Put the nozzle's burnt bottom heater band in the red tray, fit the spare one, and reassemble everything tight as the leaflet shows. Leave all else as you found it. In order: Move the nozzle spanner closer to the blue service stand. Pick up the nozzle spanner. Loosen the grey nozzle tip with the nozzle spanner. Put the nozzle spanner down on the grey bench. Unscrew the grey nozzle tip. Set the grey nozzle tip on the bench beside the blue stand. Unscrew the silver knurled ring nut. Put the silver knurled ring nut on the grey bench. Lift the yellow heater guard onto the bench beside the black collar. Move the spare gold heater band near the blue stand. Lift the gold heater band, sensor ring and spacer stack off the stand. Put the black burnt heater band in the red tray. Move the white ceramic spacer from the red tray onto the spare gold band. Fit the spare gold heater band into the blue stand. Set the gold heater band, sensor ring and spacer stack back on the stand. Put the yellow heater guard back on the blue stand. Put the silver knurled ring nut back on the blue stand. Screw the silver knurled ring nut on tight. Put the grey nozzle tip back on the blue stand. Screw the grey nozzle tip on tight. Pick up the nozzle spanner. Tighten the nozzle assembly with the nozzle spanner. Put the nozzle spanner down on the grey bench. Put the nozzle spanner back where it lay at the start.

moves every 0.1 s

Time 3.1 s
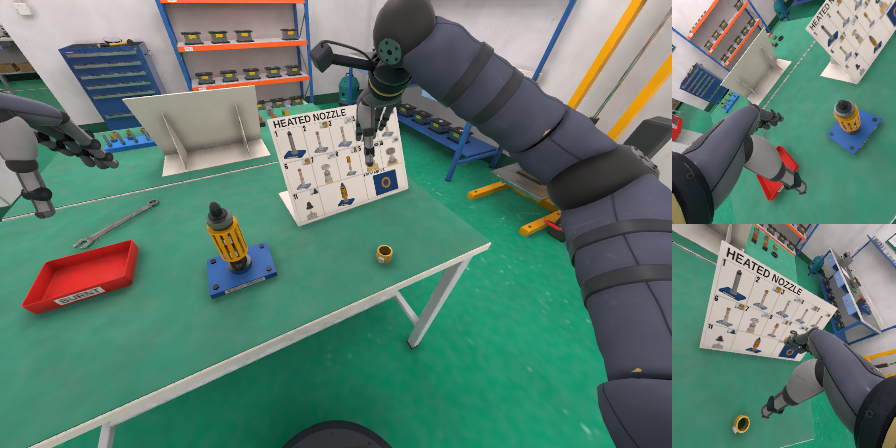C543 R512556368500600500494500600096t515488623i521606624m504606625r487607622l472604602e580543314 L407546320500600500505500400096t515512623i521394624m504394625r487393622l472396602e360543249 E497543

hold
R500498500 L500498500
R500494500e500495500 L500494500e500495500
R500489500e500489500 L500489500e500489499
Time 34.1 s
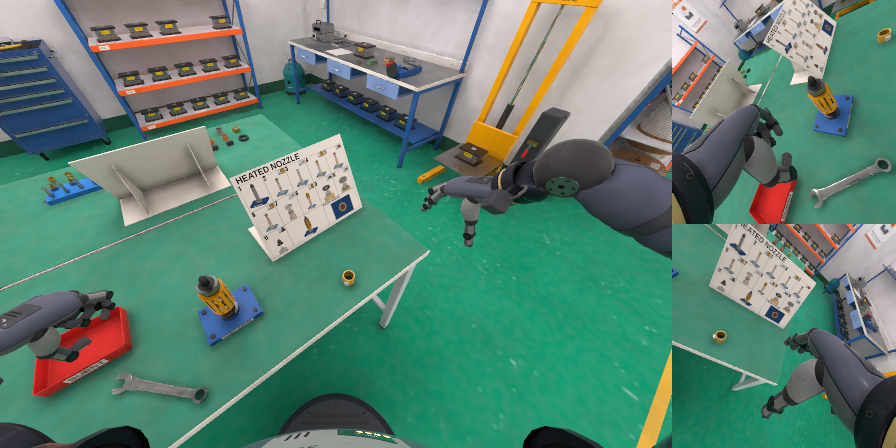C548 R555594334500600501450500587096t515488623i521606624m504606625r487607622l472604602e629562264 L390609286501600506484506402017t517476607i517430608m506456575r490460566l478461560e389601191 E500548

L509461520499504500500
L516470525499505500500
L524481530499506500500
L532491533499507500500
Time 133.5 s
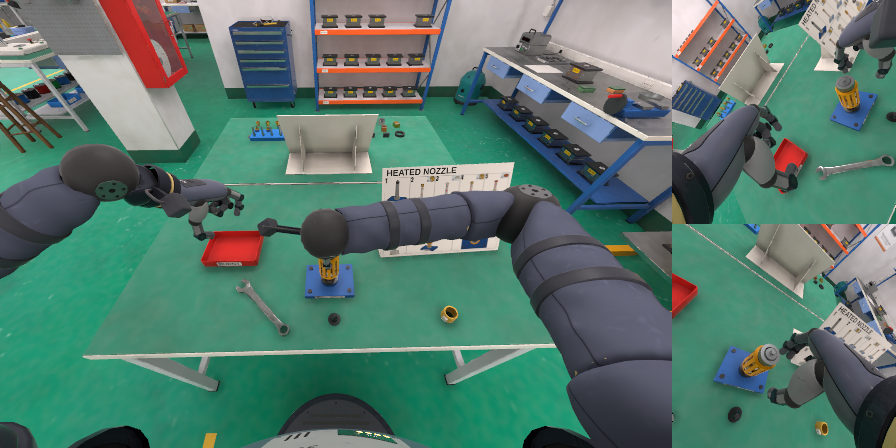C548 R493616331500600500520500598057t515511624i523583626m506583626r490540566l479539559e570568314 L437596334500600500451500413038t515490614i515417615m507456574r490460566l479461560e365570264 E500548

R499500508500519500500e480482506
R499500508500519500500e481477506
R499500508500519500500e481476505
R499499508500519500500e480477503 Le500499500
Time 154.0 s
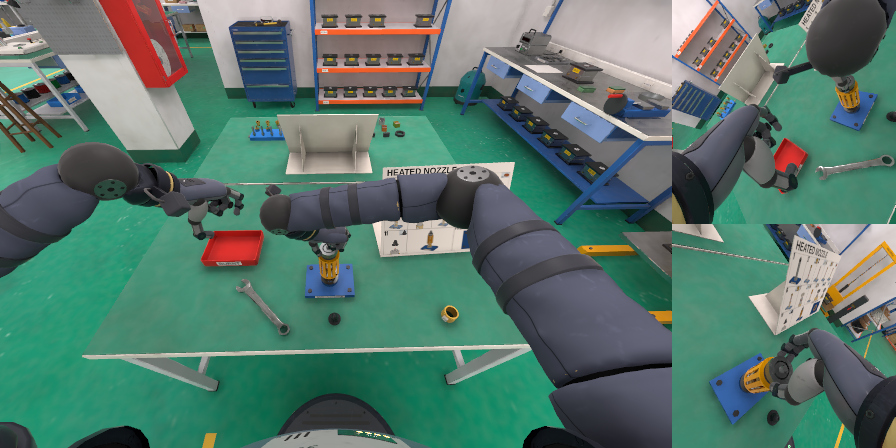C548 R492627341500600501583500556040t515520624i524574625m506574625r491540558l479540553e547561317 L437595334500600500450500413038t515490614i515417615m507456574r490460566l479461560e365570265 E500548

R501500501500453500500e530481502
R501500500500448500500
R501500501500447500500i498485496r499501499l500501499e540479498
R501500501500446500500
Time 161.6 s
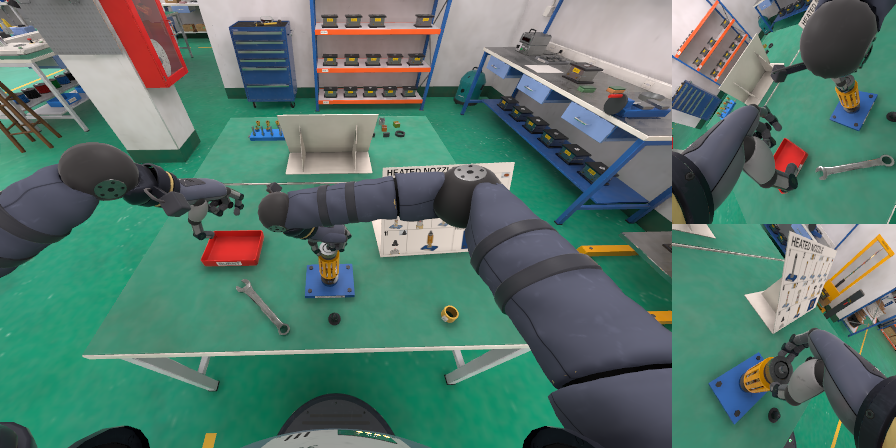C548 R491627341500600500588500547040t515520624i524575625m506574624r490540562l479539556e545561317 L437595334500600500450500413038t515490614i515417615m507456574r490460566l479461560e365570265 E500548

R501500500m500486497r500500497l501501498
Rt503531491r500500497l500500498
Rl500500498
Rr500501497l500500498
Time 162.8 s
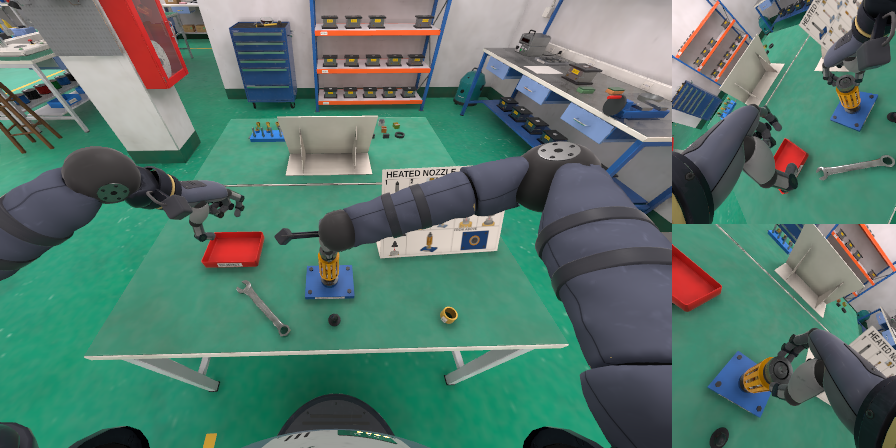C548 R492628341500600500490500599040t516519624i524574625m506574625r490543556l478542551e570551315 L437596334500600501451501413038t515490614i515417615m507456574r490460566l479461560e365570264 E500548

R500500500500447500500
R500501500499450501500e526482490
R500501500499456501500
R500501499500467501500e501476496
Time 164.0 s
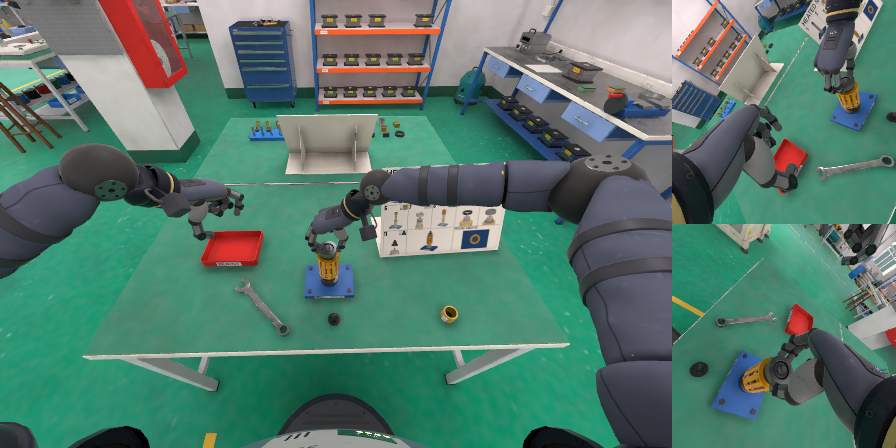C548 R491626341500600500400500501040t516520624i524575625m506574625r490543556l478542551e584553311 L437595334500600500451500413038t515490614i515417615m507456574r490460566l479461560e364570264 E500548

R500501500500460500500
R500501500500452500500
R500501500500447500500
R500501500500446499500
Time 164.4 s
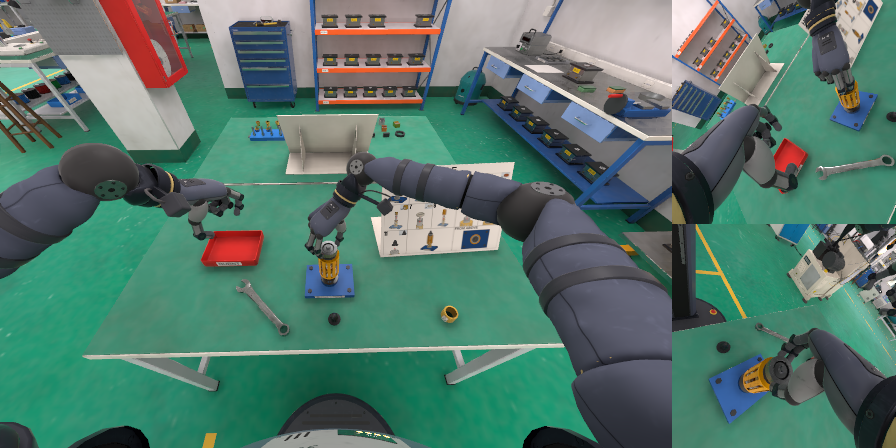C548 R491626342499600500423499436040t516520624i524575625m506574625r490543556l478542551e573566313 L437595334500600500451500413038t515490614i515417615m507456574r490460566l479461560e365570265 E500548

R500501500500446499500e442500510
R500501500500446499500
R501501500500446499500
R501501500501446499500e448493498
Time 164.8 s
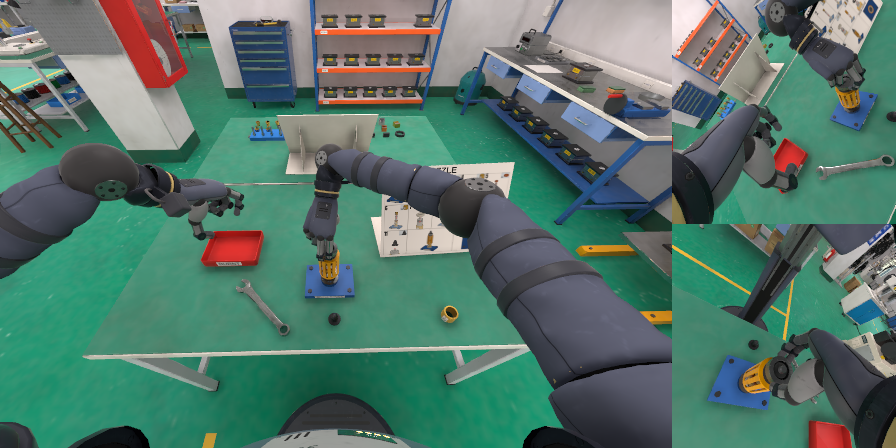C548 R492626341499600499491499400040t516520624i524574625m506574625r490543556l478542551e550566316 L437595334500600500451500413038t515490614i515417615m507456574r490460566l479461560e365570265 E500548

R501501500501446499500
R501500500501450498500t501524494i498488498m500490497
R501500500501468498500t500508498i499496499m500497499
Rt500499500i500501500m500501500
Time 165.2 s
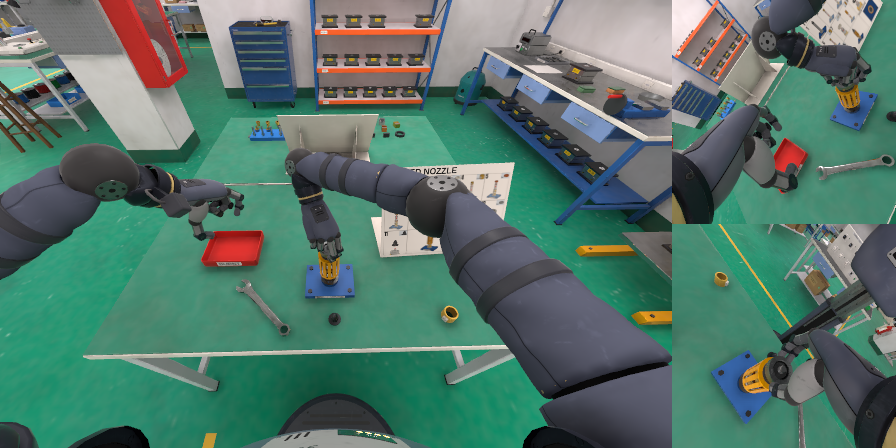C548 R492626341499600499546499411041t516519624i524575625m506574625r490543556l478542551e536564315 L437596334500600500450500413038t515490614i515417615m507456574r490460566l479461560e365570265 E500548

R501501500501497499500t499498500i500502500m500502500
Rt500497500i500503500m500503500
Rt500497500i500504500m500504500
Rt500494500i500504500m500506500r500498504l500498504
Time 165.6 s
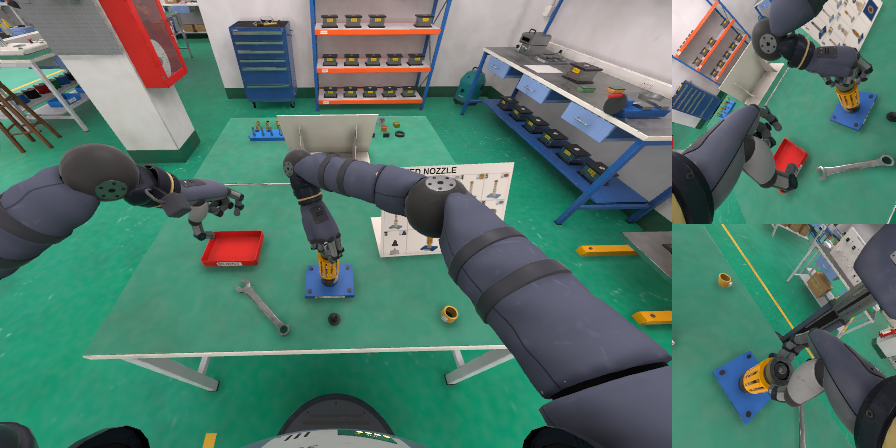C548 R492627341500600499547499412049t516515624i524579625m506578625r490543556l478542551e535564315 L437596334500600500450500413038t515490614i515417615m507456574r490460566l479461560e365570264 E500548

Rt499496500m500503500r500499504l500499503
Rt499499500r500498507l501498506
Rr500500504l501500503
R500499500500504500500t500501500r500500503l500500503
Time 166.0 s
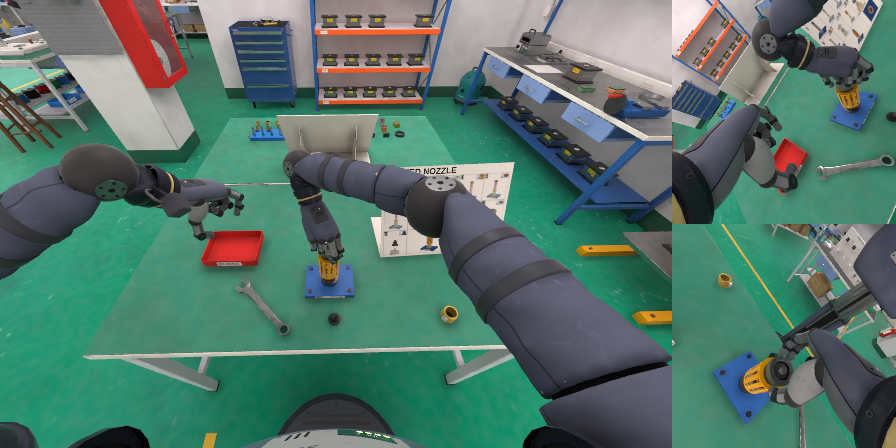C548 R492627341500600500547500412054t515512624i524581625m506581625r490541563l479540557e535564315 L437595334500600500451500413038t515490614i515417615m507456574r490460566l479461560e365570265 E500548

R500499500500522500500r500500502l500500502e511500502
R501500500500542500500r500500502
R502500501500551500500
R502500501500553501500r500499501l500500501e548506504
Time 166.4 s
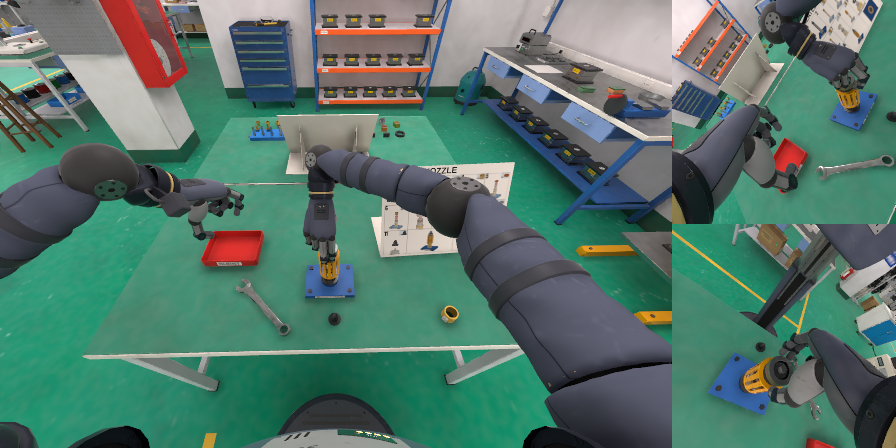C548 R492627341501600500490500401053t515513624i524581625m506581625r490541565l478540558e544566316 L437595334500600500450500413038t515490614i515417615m507456574r490460566l479461560e365570264 E500548

R501500500500554501500r500499501
R501499499500554501500r500499501e559503497
R500499499500554501500l501499501
R500499500500554501500e554498490
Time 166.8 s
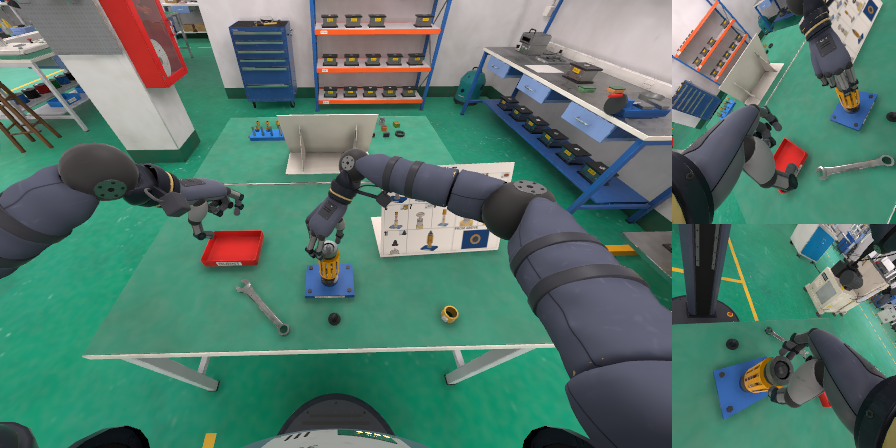C548 R492626341501600500422500437053t515513624i524581625m506581625r490540566l479539560e568567315 L437595334500600500450500413038t515490614i515417615m507456574r490460566l479461560e365570265 E500548

R500500500500553501500
R501499500500551501500e541483489
R500499499500544501500e527474493
R500499500501536501500
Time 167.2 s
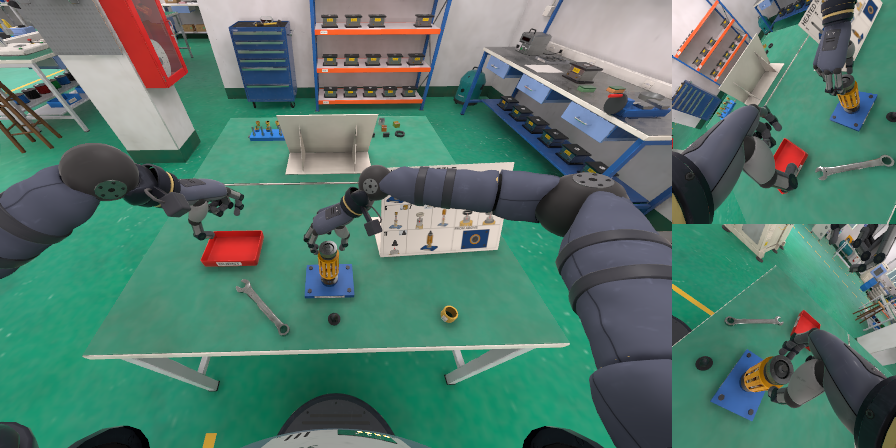C548 R492627342501600500400501501053t515513624i524581625m506581625r490540566l479539560e583561311 L437595334500600500450500413038t515490614i515417615m507456574r490460566l479461560e365571265 E500548

R499499500501532501500e507471498 Le500500500
R500500500500530501500e500467500
R500499499500528500500
R500500499500527500500
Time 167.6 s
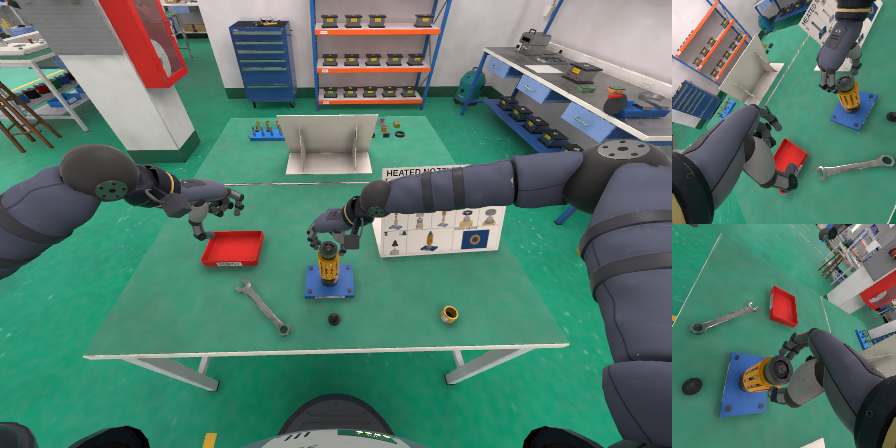C548 R492627341500600500409500542053t515513624i524581625m506581625r490540566l479539560e584548311 L437596334500600500451500413038t515490614i515417615m507456574r490460566l479461560e365570264 E500548

R500500499500527500500
R500500500500530500500
R500499501500538500500e492515504
R499500500500545501500
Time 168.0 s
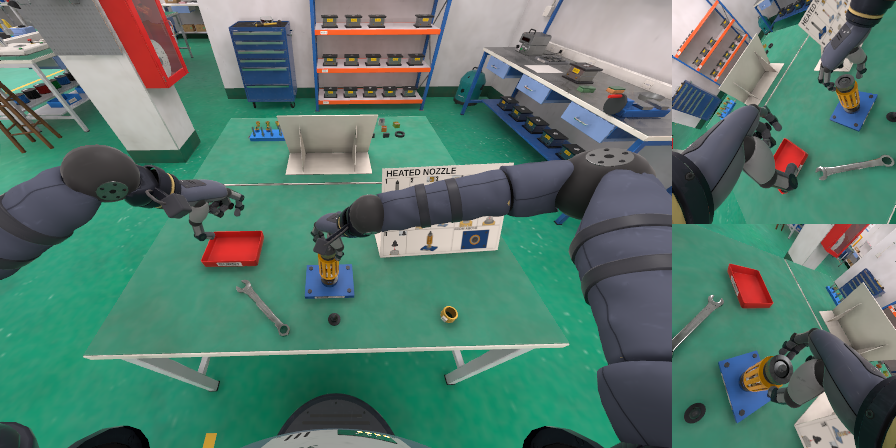C548 R492627341500600500441500580053t515513624i524581625m506581625r490540566l479539560e583551311 L437596334500600500450500413038t515490614i515417615m507456574r490460566l479461560e364571264 E500548

R499499500501550501500e473514510
R499500500500553500500
R499499501500554499500
R500500500500554499500e453513509
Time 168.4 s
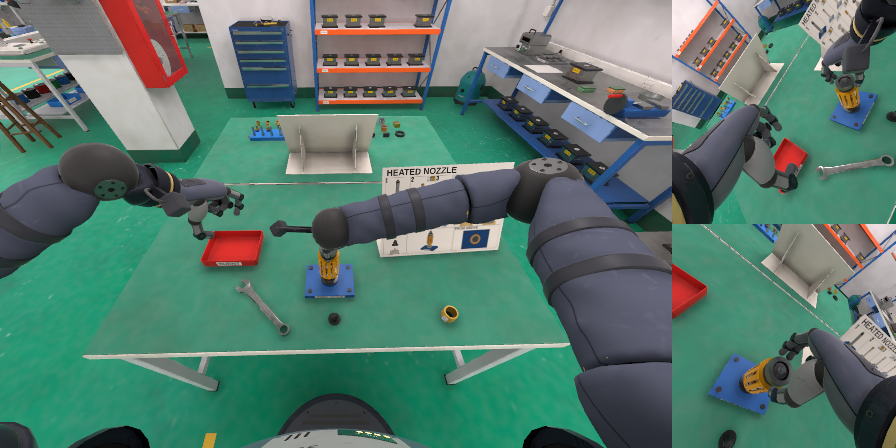C548 R492626342499600500513500599053t515513624i524581625m506581625r490540566l479539560e570557315 L437595334500600500451500413038t515490614i515417615m507456574r490460566l479461560e365570265 E500548

R500501500500553499500 Le499498499
R500500499499553499500
R500500498499554499500e454505501
R500501498499549499500e461500499 Le500500500
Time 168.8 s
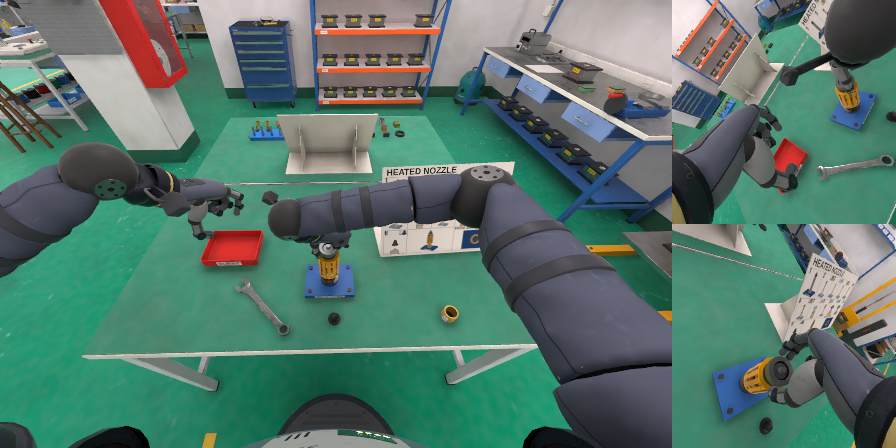C548 R492626342499600501579500561053t515513624i524581625m506581625r490540566l479539560e551561317 L437595334500600500451500413038t515490614i515417615m507456574r490460566l479461560e365570265 E500548

R500499500499530499500
R500500499
hold
Rt500505500i500495500m500495500
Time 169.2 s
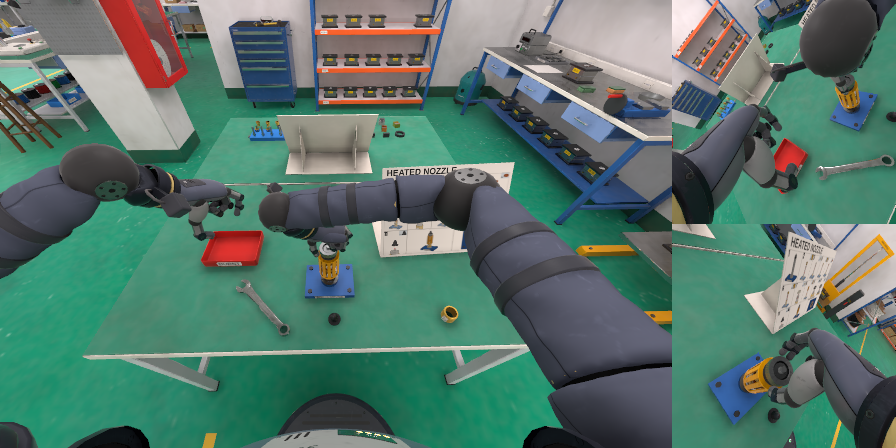C548 R492627341500600500588500547053t515513624i524581625m506580625r490540566l479539560e546562316 L437596334500600500450500413038t515490614i515417615m507456574r490460566l479461560e365570264 E500548

Rt500508500i500492500m500492500
Rt500509500i500496500m500496500r500500499l500501499
Rt500499500i500497500m500497500r500501500l500501500
Rt501506499i500496499m500497499
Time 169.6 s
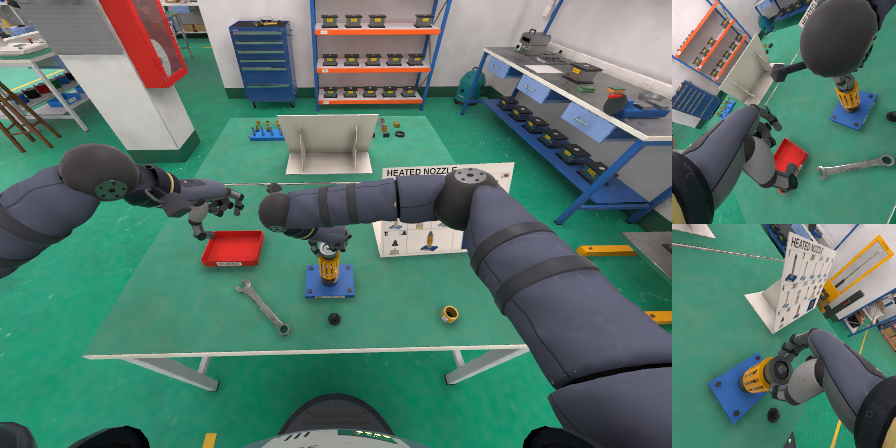C548 R492627341500600500588500547044t515517624i524576625m506575625r490540566l479540559e546562316 L437596334500600500450500413038t515490614i515417615m507456574r490460566l479461560e365570264 E500548

Rt502518496i499490498m500491497r500500498l500500498
Rt503530492i498485497m500486496r500500497
Rt503531492i498485497m500486496
Ri498483497m500485496r500500497l501501498
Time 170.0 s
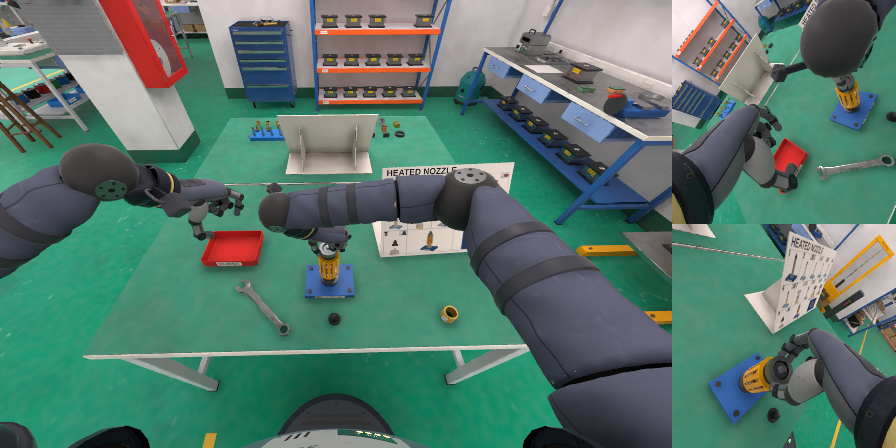C548 R492627341500600500588500547040t515519624i523575625m506573625r490540563l479539557e546562317 L437595334500600500451500413038t515490614i515417615m507456574r490460566l479461560e365570264 E500548

Rt503530491r500500497l501501498
Rl501501498
Rt502531491r500500497l500500498
hold
R500500501500495500500r500501497l500500498
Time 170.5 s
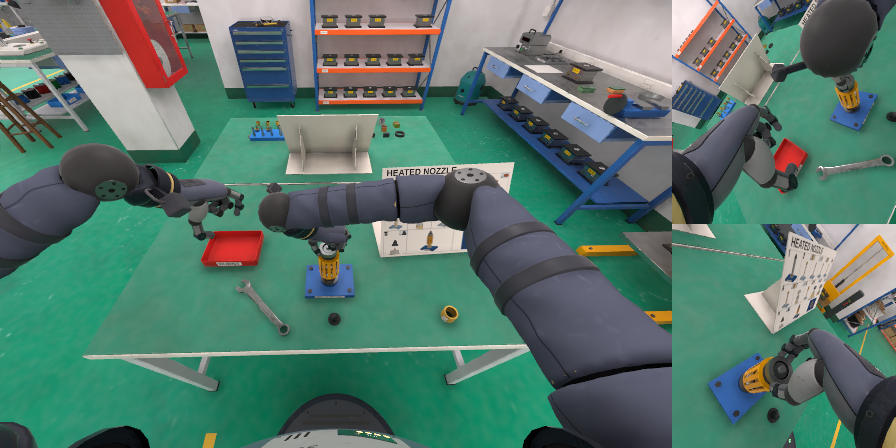C548 R492627341500600500588500547040t515519624i523574625m506573625r490540559l479540554e546562317 L437595334500600500451500413038t515490614i515417615m507456574r490460566l479461560e365570264 E500548

R500500501500476500500
R500500501500457500500t503531491l500501498e527483502
R501500500500449500500r499501498
R501500500500447500500e540481499
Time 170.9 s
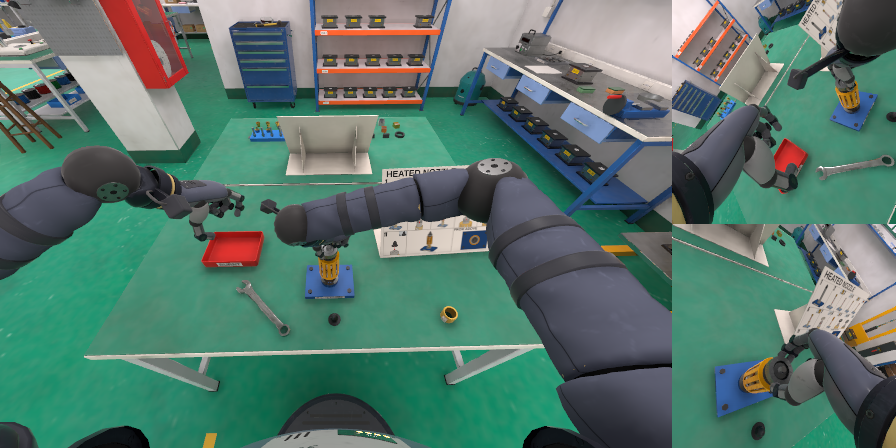C548 R492628342500600500553500585040t515519624i523574626m506573625r490542557l478541552e555558317 L437596334500600501451500413038t515490614i515417615m507456574r490460566l479461560e365570264 E500548

R500500500500447501500
R500500500500447501500e543483493
R500500500500447500500
R500500500500447500500
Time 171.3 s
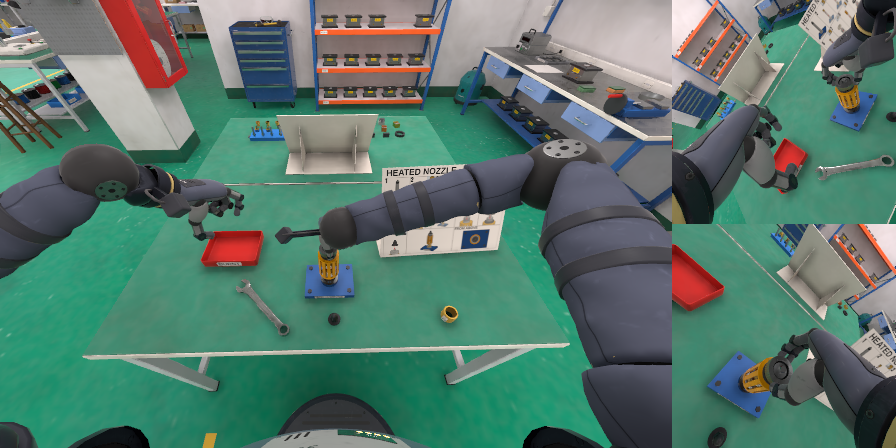C548 R491626342500600500478500597040t515519624i523574626m506573625r490542556l478541552e573549314 L437595334500600500450500413038t515490614i515417615m507456574r490460566l479461560e364570264 E500548

R500500500499450501500e532487489
R500501499499453501500
R500501499500462501500e501473496
R500500499500472500500
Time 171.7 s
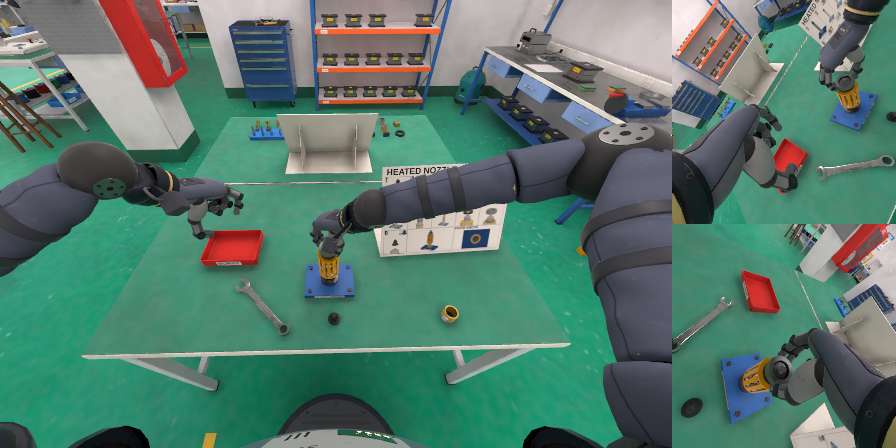C548 R491626341500600500422499562040t515519624i523574626m506573625r490542556l478541552e581541311 L437595334500600500451500413038t515490614i515417615m507456574r490460566l479461560e364570264 E500548

R500501499499478500500
R500501500499481500500e494491500
R500500500500481500500e507512500
R500500500500478500500e518536500
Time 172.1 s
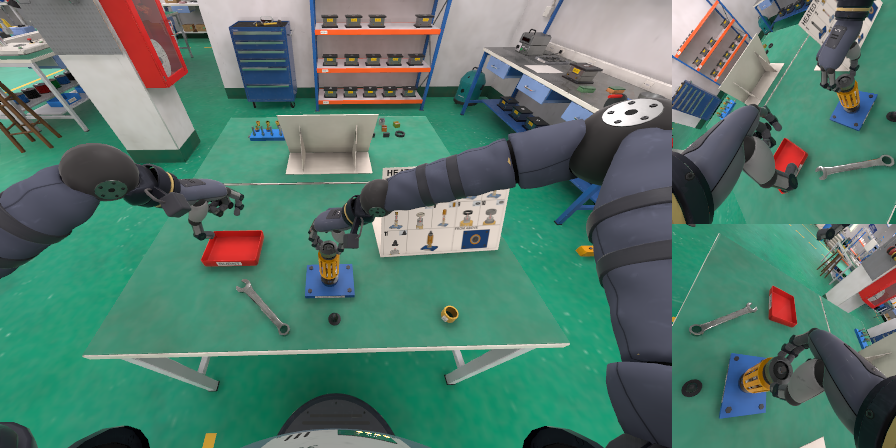C548 R492626342500600500408500539040t515519624i523574626m506573625r490542556l478541552e580538311 L437595334500600500450500413038t515490614i515417615m507456574r490460566l479461560e365570265 E500548

R500500500500473500500e518554500
R500500500500470500500e511555499 Le500499500
R500500499500468500500e500551499
R501500500500460500500
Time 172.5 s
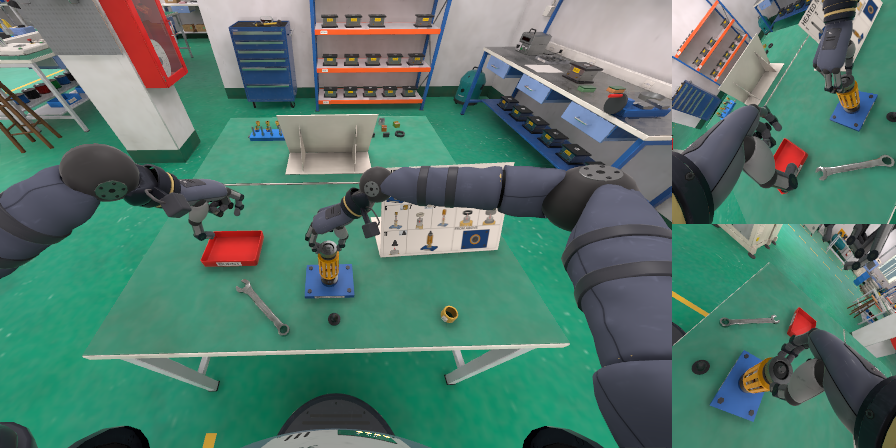C548 R491626342500600500400500495040t515519624i523574626m506573625r490542556l478541552e584560311 L437596334500600500450500413038t515490614i515417615m507456574r490460566l479461560e364570264 E500548

R501501500500452500500
R501501500500447500500
R501500499500446500500
R501500500501446500500e445498510
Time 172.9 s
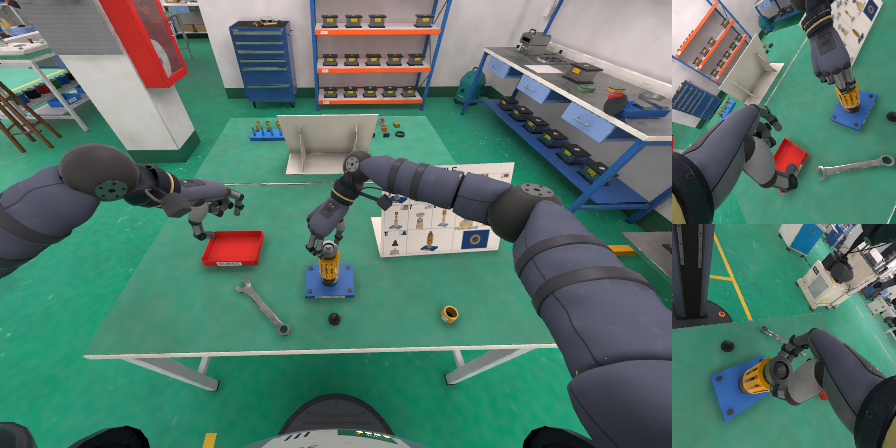C548 R491626342499600499430499429040t515519624i523574626m506573625r490542556l478541552e567568315 L437596334500600500451500413038t515490614i515417615m507456574r490460566l479461560e365570264 E500548

R501501500501446499500
R501500500501446499500
R501500500500447499500e447494498
R501500500500447499500
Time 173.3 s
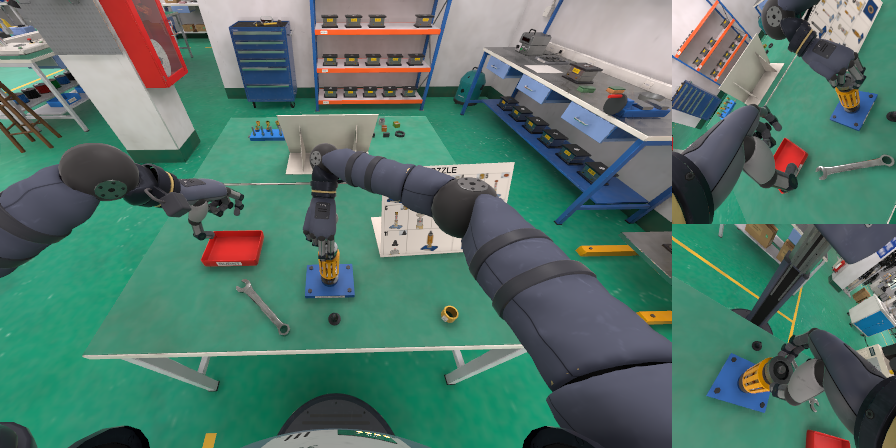C548 R491626341499600499501499400040t515519624i523574626m506573625r490542556l478541552e545566316 L437595334500600500451500413038t515490614i515417615m507456574r490460566l479461560e365570265 E500548

R501500500501450499500t502523494i499487497m500489496r500501500l500500499
R501500500501468499500t501508499i500496499m500496499l500500499e480493498
Rt500499500i500501500m500501500r500499500l500500501
R502500501500498500500t500498500i500502500m500502500r500499500l500500501
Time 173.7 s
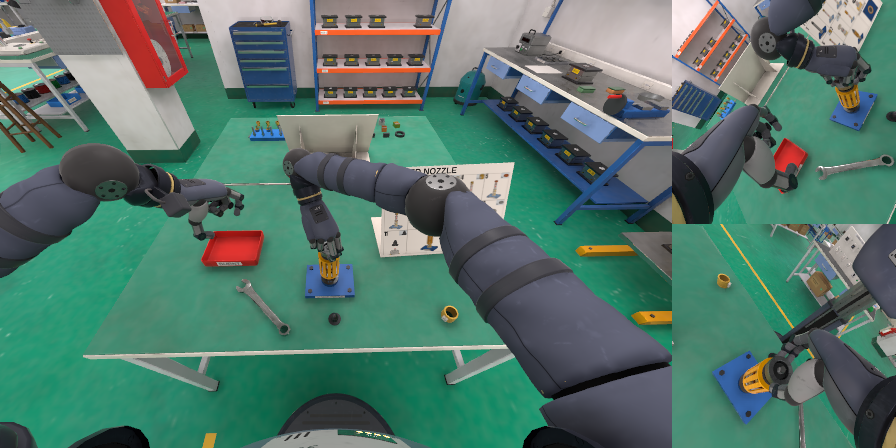C548 R492626342501600500547500412042t515518624i524575626m506574625r490542556l478541551e535563315 L437595334500600500450500413038t515490614i515417615m507456574r490460566l479461560e365570265 E500548

Rt500497500i500503500m500503500
Rt500497500i500504500m500504500
Rt500495500i500505500m500506500r500500503l501498502
Rt500497500i500503500m501505500r500499504l501499503
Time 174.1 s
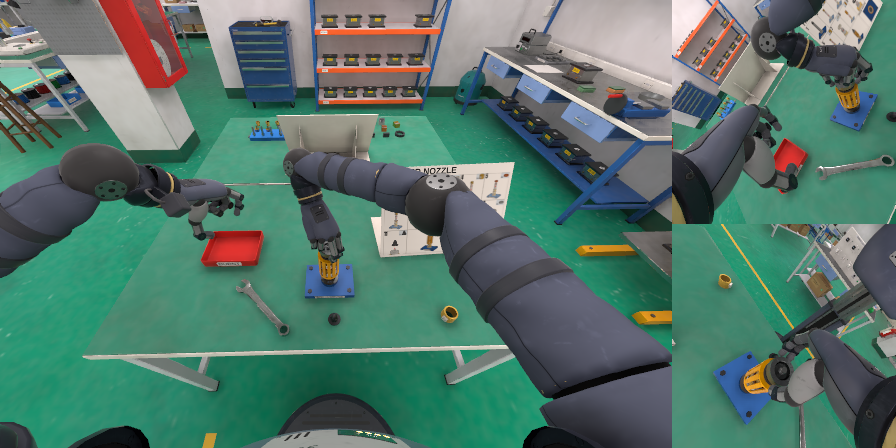C548 R492626342500600500547500412051t515514624i524580626m506579625r490541557l478541552e535563315 L437595334500600500450500413038t515490614i515417615m507456574r490460566l479461560e365570264 E500548

Rm501502500r500499507l501498504
Rl501499505
R500500500500504500500r500500504
R500500500500521500500r500500502
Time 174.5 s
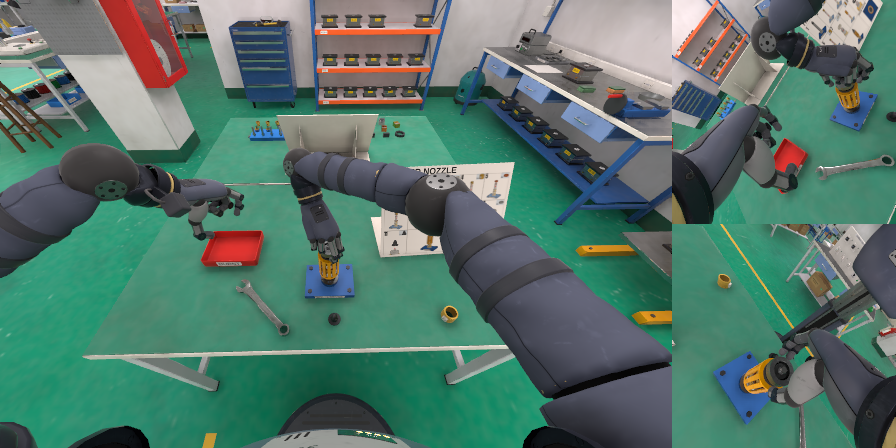C548 R492626342500600500545500411054t515512624i524581626m507581625r490540564l479539558e535563315 L437595334500600500451500413038t515490614i515417615m507456574r490460566l479461560e365570264 E500548

R500501500500540500500r500500502l500500501
R501501500500549500500t500501500l500500501e537506504
R501500500500551501500
R501499500500552501500e552504502
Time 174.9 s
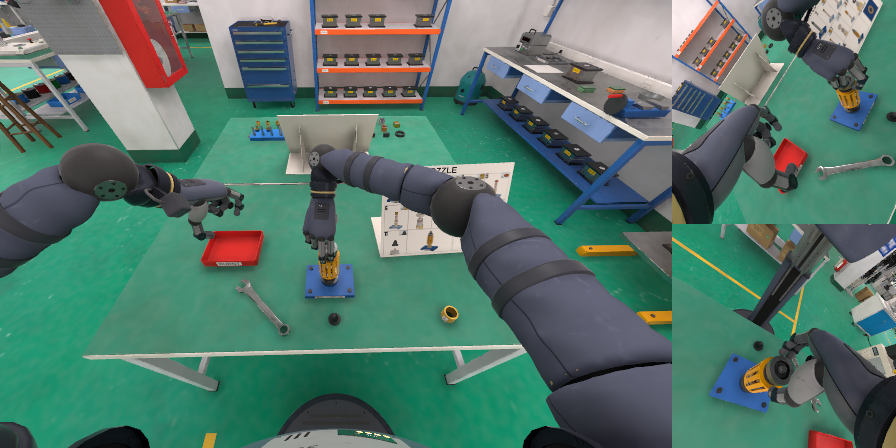C548 R492626342501600500482500402054t515513624i524581626m507581625r490540566l479539559e549566316 L437595334500600500450500413038t515490614i515417615m507456574r490460566l479461560e365570264 E500548

R501499499500552501500
R500499499500552501500
R500500499500552501500e553499491
R501500500500551501500
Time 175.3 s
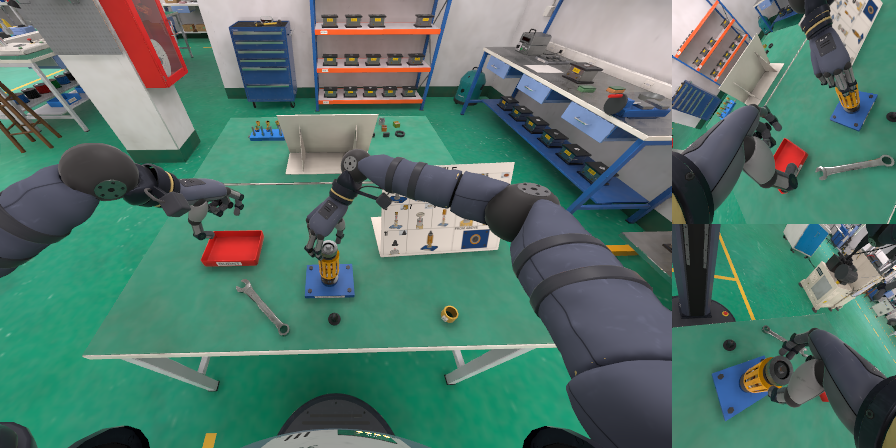C548 R492626342501600500419501441054t515513624i524581626m507581625r490540566l479539559e572567314 L437595334500600500450500413038t515490614i515417615m507456574r490460566l479461560e365570264 E500548

R501499500500550501500
R500500499500545501500e532479491
R499500499501538501500
R500500499501534500500e510468498
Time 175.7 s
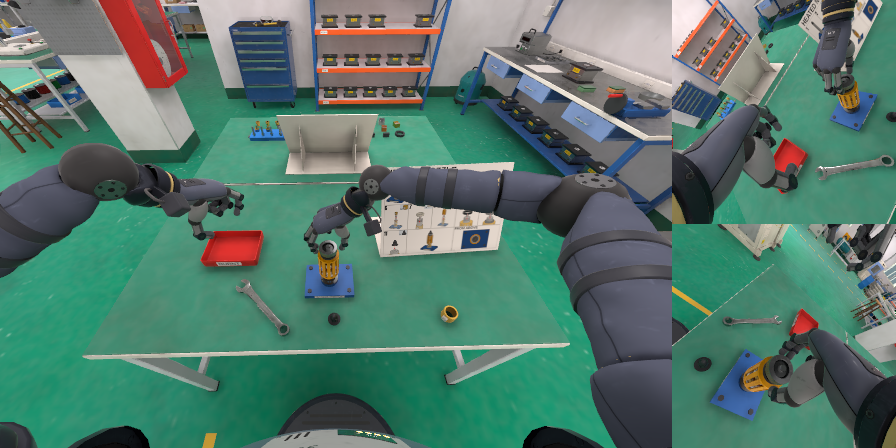C548 R492626342500600500400500503054t515513624i524581626m507581625r490540566l479539559e585559310 L437595334500600500450500413038t515490614i515417615m507456574r490460566l479461560e364570264 E500548

R500500499500532501500
R500499499500531501500e505488498
R500500498499530500500e505511498 Le501501501
R500500499499534500500e504532497
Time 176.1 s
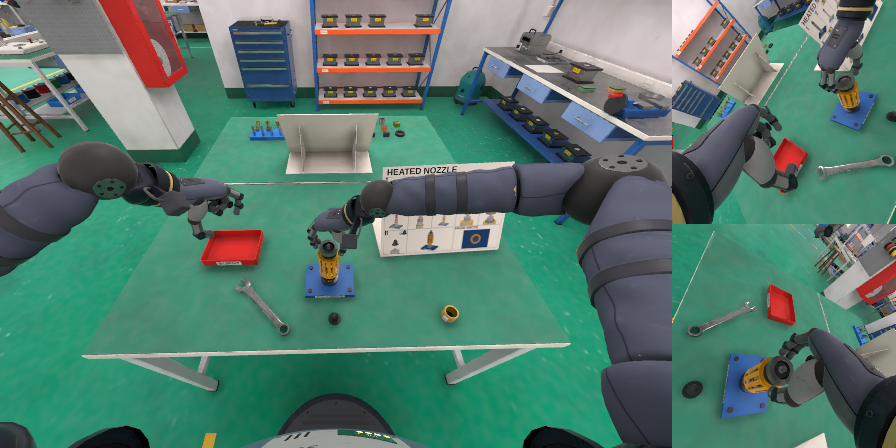C548 R492626341500600500412500547054t515513624i524581626m507581625r490540566l479539559e587554310 L437595334500600500451500413038t515490614i515417615m507456574r490460566l479461560e365570265 E500548

R500500501500542500500e500542497
R500500501501548500500
R499499501501550500500
R499499501501542500500
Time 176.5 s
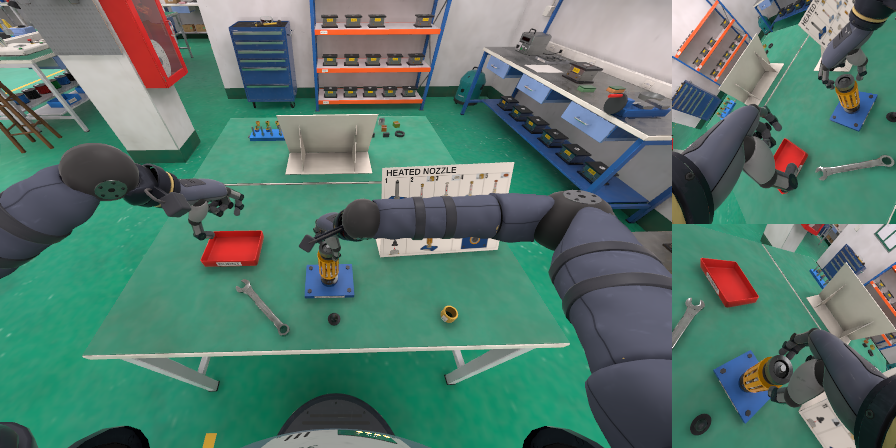C548 R492626341499600500459500591054t515513624i524581626m507581625r490540566l479539559e583568310 L437595334500600500450500413038t515490614i515417615m507456574r490460566l479461560e364570265 E500548

R499500500501522499500
R500500500500507499500
hold
Rt500507500i500492500m500492500
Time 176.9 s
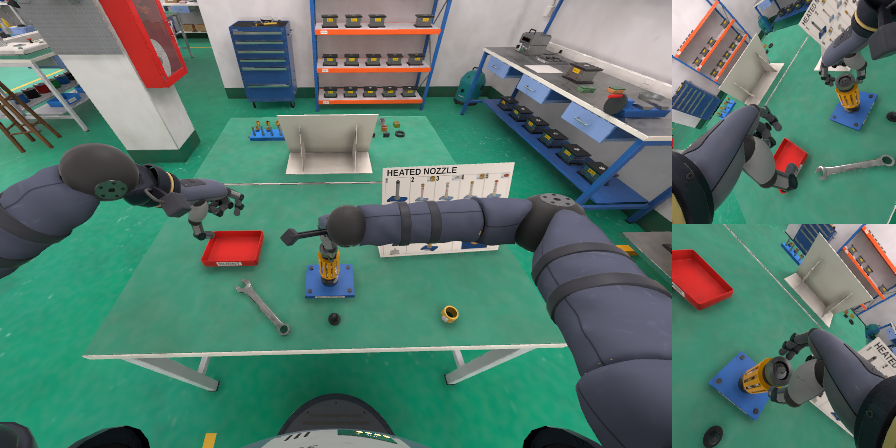C548 R492626342499600500478500598054t515513624i524581626m507581625r490540566l479539559e578570311 L437595334500600500450500413038t515490614i515417615m507456574r490460566l479461560e365570264 E500548

Rt500502500i500499500m500499500
Rt501512498i499494499m500494498r500500499l500500499
Rt500499500i500494500m500495500r500500501l501500500
Ri500495500m500495500r500500501
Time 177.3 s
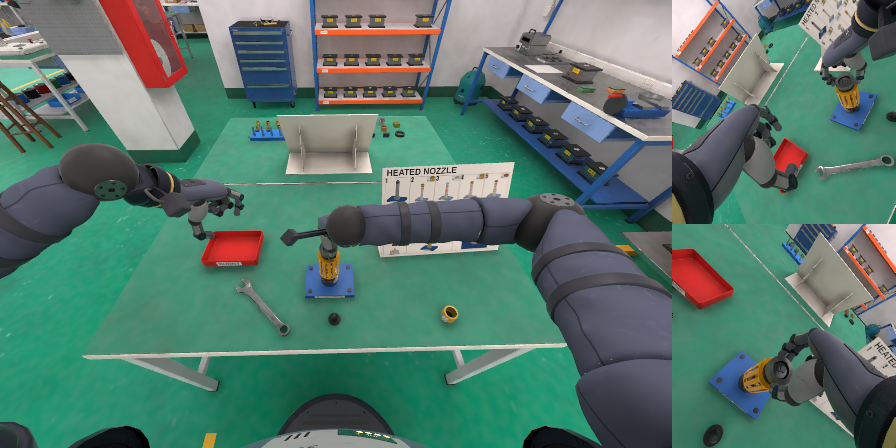C548 R492626341500600500478500598043t515517624i523575625m507575625r490540566l479539559e579570311 L437595334500600500450500413038t515490614i515417615m507456574r490460566l479461560e365570265 E500548

Rt501507500i500498500m500499500r500499500
Rt502522496i499494498m499495498r500500497l500501498
Rt503532491i499488497m499489496l500500497
R500500500500491500500t503532491i499486497m499487496r500500497e507494499
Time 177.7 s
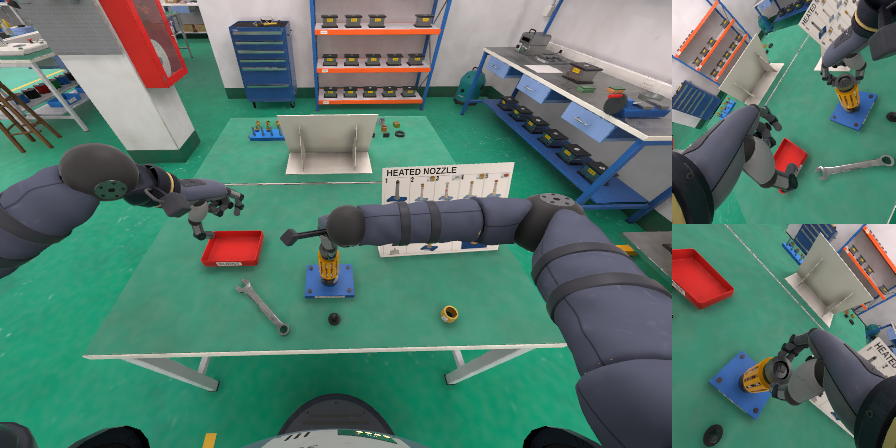C548 R492626341500600500478500597041t515519624i524575625m506575625r490540564l479539557e578570311 L437595334500600500451500413038t515490614i515417615m507456574r490460566l479461560e365570265 E500548

R500500501500471500500t503532490i498483496m500485495r500500497l501500498
R500500501500457500500r500500497l501501498
R500500500500454500500r500500497l501501498e523483493
R500501500500457500500m500486496r500500497l500500498e514476497
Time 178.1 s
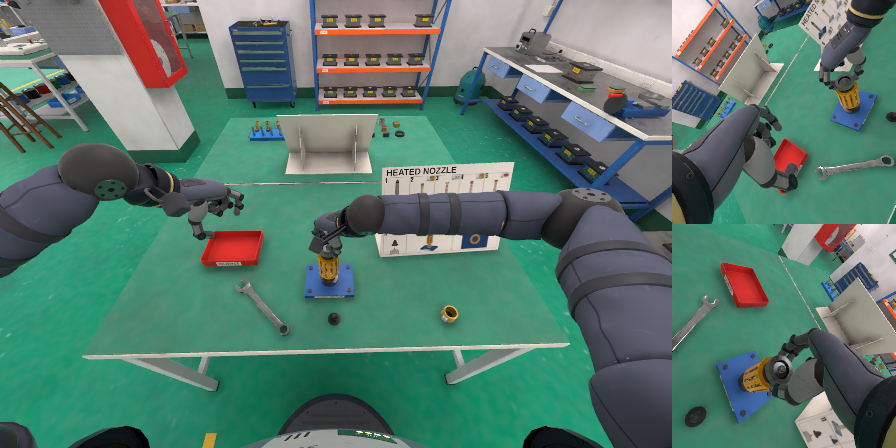C548 R491626341501600500432500573040t515520624i523575625m506574625r490540561l479540555e586565309 L437595334500600500450500413038t515490614i515417615m507456574r490460566l479461560e364570264 E500548

R500501500500461501500
R500500500500465501500r500501497l500500498
R500500500500466501500
R499500500500466500500t501527492i499485497m500487496l500501498
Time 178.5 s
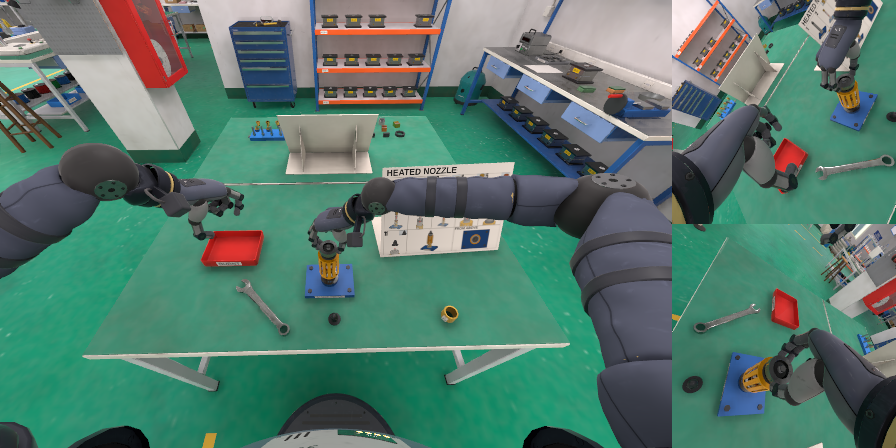C548 R492626342500600500404500528040t515520624i523575625m506574625r490541557l479540552e588559309 L437595334500600500450500413038t515490614i515417615m507456574r490460566l479461560e365570265 E500548

R499500499500465500500t501522495i499488498m500490498r499501499e490528501
R500500499500462500500t501524494i499487498m500489497l500501499
R500500499499456500500t501527493i499486498m500488497r500501499l500501499
R500501499500452500500i499485497r500502499
